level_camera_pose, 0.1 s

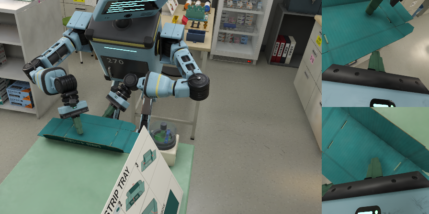R -298 807 982, 28 88 -38, -79 -1 -61, 0. L -212 820 1108, -58 67 -47, -64 -1 77, 0. Base. Camera 824, 3 56 83, 100 -6 0
R425702496528588462421499439000 L447705527442567453436499577000 B500500500

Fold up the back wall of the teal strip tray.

R425704496528589463421499439000 L446700525443568454436499577000
